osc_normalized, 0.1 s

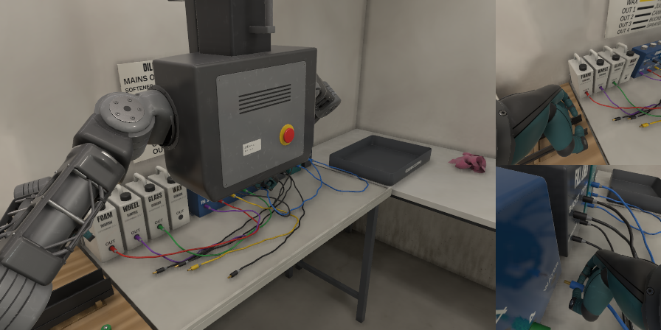R 468 -530 30, 36 30 -88, -5 -94 -33, 2, tips 19 33 107, 19 56 108, 7 45 63, -11 43 56. L 301 274 249, -20 -41 -89, -98 8 18, 11, tips 17 -29 106, 17 -66 108, 7 -43 74, -10 -40 66. Base. Camera -588 515 789, 68 -62 -39, -69 -73 -3

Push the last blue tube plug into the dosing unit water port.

[0.000, 0.000, 0.000, 0.000, 0.000, 0.000, 1.00, 0.000, 0.000, 0.000, 0.000, 0.000, 0.000, 0.000, 0.000, 0.000, 0.000, 0.000, 0.000, 0.000, 0.000, 0.000, 0.000, 0.000, 0.000, 0.77, 0.000, 0.000, 0.000, 0.000, 0.000, 0.000, 0.000, 0.000, 0.000, 0.000, 0.000, 0.000, 0.000, 0.000, 0.000]
